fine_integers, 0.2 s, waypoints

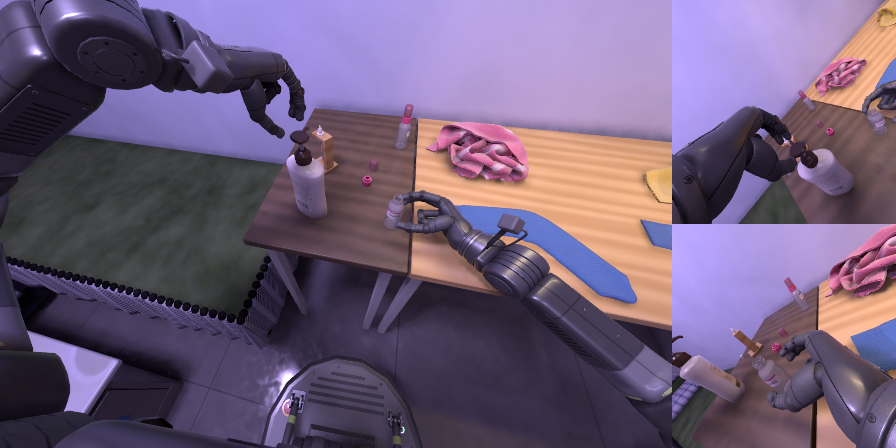R 500 -83 55, 17 95 -26, 98 -17 0, 59, tips 15 10 124, 23 84 126, 6 84 125, -10 40 66, -21 39 60. L 505 150 253, 26 -15 -95, -83 47 -30, 27, tips 15 -26 124, 24 -68 126, 6 -68 125, -10 -40 66, -21 -39 60. Base. Camera 163 12 459, 57 11 -81, 14 -99 -3
49957,-8304,5479,-15431,-12909,-11849,5942,1507,973,12423,2339,8414,12559,602,8416,12499,-990,4022,6630,-2145,3928,6004,50530,15011,25304,-14855,25590,-3973,2722,1511,-2591,12427,2354,-6781,12568,640,-6846,12518,-990,-4024,6618,-2144,-3915,5977,0,0,0

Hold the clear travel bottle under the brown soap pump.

50247,-6841,5262,-15436,-12921,-11857,5945,1517,905,12504,2336,8434,12559,597,8459,12582,-993,4023,6655,-2122,3939,6008,50540,15033,25294,-14854,25592,-3975,2825,1525,-2567,12435,2353,-6804,12572,639,-6869,12525,-995,-4032,6644,-2116,-3942,6007,-24,-5,0
